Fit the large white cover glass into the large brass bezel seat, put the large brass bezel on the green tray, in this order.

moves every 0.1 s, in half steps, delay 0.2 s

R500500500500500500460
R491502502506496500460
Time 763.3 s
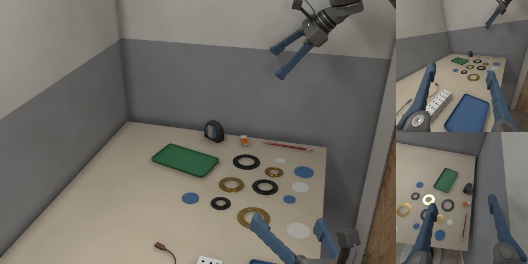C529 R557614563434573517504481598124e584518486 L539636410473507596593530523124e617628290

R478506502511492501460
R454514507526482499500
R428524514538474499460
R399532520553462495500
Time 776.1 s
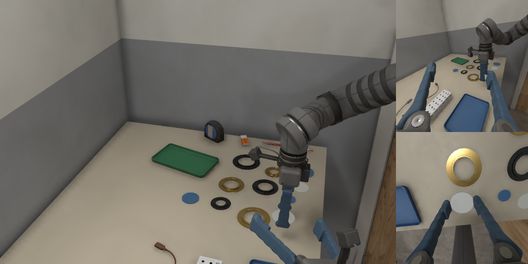C529 R547683472494600500518501598055e596641538 L539636410473507596593529523124e617628290

R439514530503478510500e513528481
R457522520502484509500
R476524512
R488522505
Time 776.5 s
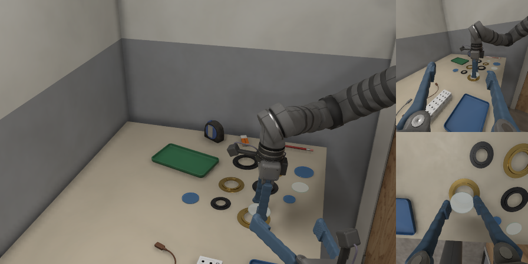C529 R535685478489599500504500600055e598644535 L539636410473507596593529523124e617628290

R496514501
hold
hold
hold
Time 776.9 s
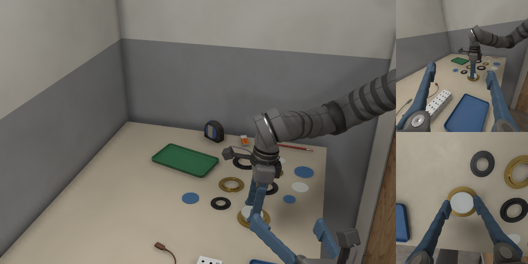C529 R534688479488599501503500600055e599646534 L539636410473507596593529523124e617628290

R501504502
R503508503
R503510503
R501510502
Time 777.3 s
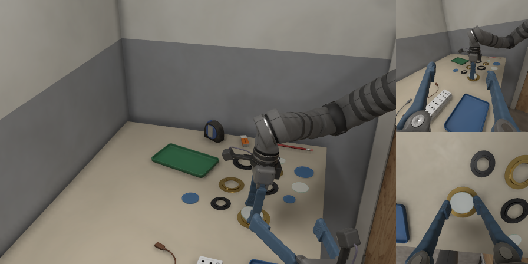C529 R534688479488599501503500600055e600647534 L539636410473507596593529523124e617628290

R503506500
hold
R504500499
R506500500
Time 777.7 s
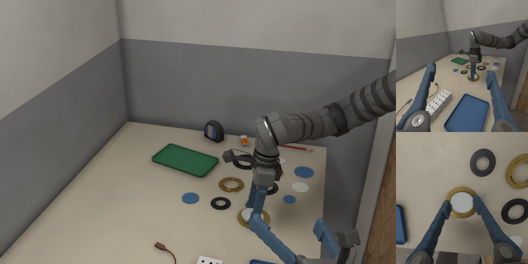C529 R534690479488599501503500600055e600647534 L539636410473507596593529523124e617628290

R507500499
hold
hold
hold
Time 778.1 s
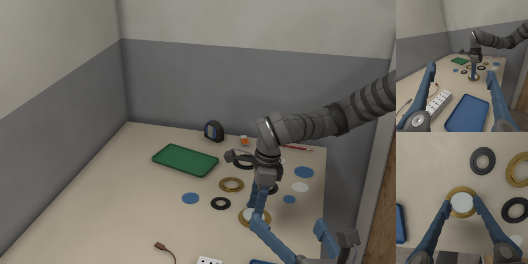C529 R535690479487599501503500600055e601647535 L539636410473507596593529523124e617628290

hold
R501500502500500500510
R500500500500500500506
hold
R500500500
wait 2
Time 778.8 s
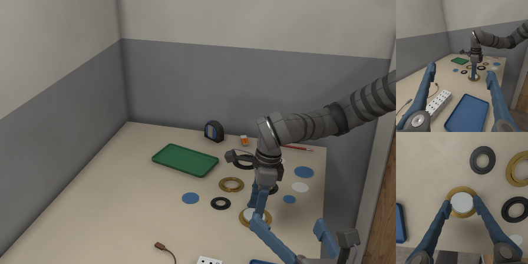C529 R535690479488599501503500600061e601647535 L539636410473507596593529523124e617628290

hold
R500496500
R500492500
R500492500
hold
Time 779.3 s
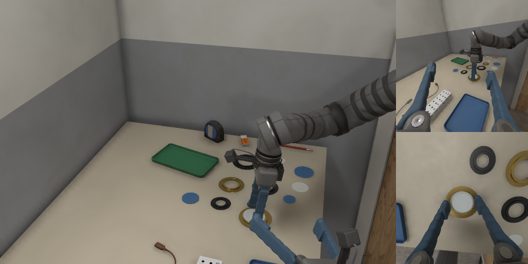C529 R535689479487599501503500600061e601647535 L539636410473507596593529523124e617628290

R500498500
hold
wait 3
R500502500499500493500
R498504501499500480500
